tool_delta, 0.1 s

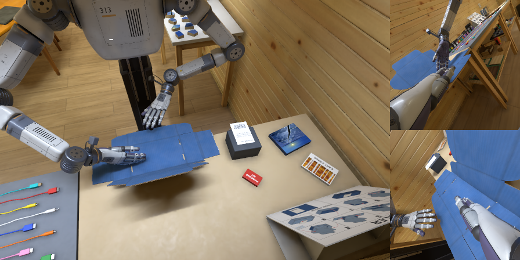R -279 772 525, 14 34 93, 80 51 -31, 29, tips 55 104 74, 26 143 97, 5 153 102, -12 144 98, -32 122 86. L -180 856 711, -14 93 -34, 35 37 86, 29, tips 55 -104 74, 27 -143 96, 4 -153 102, -18 -145 97, -40 -123 85. Base. Camera 1646, 1 80 60, 100 -2 0

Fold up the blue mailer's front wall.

R495502507504502502499t500500500i500500501m499499501r495501499l491500499 L534530510506500500499t500500500i500500500m500501500r500500500 B500500500
